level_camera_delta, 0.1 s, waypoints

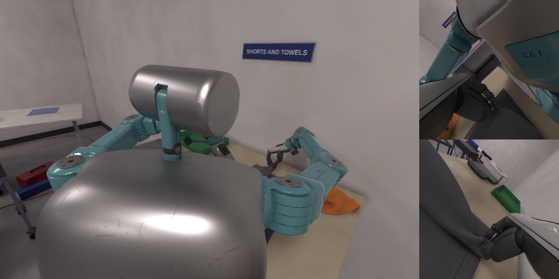R 344 534 840, -1 100 0, -74 0 67, 0, tips 18 43 123, 25 58 126, 4 54 124. L 56 411 532, -1 100 1, -72 -1 69, 0, tips 15 -44 122, 24 -56 124, 4 -57 125. Base. Camera 1438, 1 42 91, 100 -2 0

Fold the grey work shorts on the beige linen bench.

R499500501500501500500t501524488i495480491m501495497 L499501502500500500501t504478489i495515493m500509496 B500500500
